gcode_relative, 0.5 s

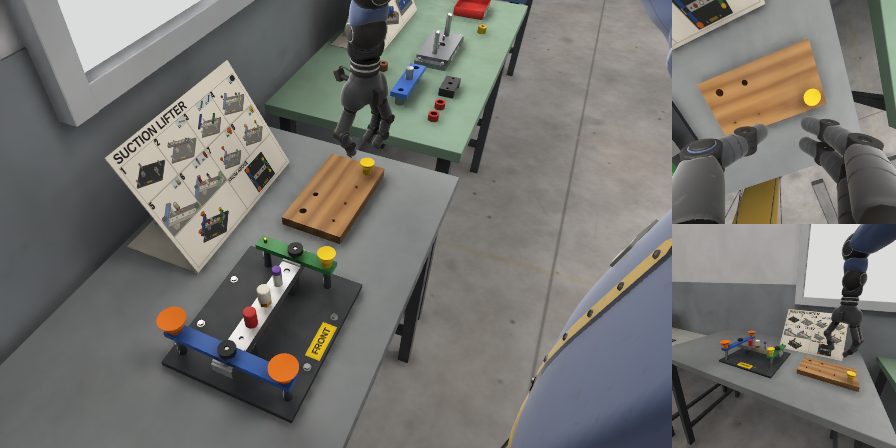R 718 -326 165, -1 0 -100, -20 -98 1, 41, tips 0 -32 176, 15 31 178, -15 32 178. Base. Camera 180 466 856, 43 -56 -71, -79 -61 0

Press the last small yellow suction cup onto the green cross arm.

G91 G1 X23.1 Y-56.8 Z-52.7 A0.4 B0.0 C2.2 S41.3
